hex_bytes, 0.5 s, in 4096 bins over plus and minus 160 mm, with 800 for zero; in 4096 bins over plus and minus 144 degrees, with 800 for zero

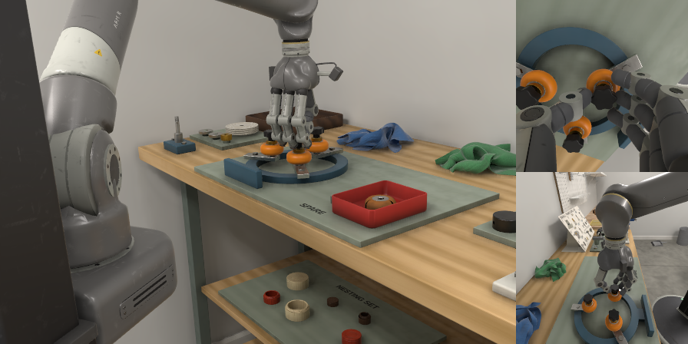R 74 285 1231, 0 100 0, -52 0 -85, 29, tips 0 -25 175, 30 20 177, 0 27 179, -30 19 177. Base. Camera 390, -2 28 96, 100 6 0

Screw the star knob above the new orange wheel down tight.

80E80D7F77FD805A29C738007958148008287FF80089881E80081F7FF800800800
